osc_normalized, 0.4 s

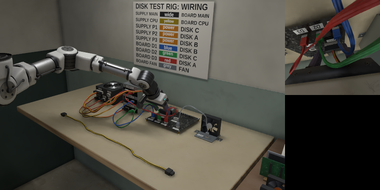R 909 -147 49, 57 4 -82, -6 100 0, 63. Base. Camera 29 -907 549, 66 67 -34, 71 -70 0

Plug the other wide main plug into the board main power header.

[-0.311, -0.025, 0.498, 0.000, 0.000, 0.000, -0.14, -0.002, 0.001, 0.000]
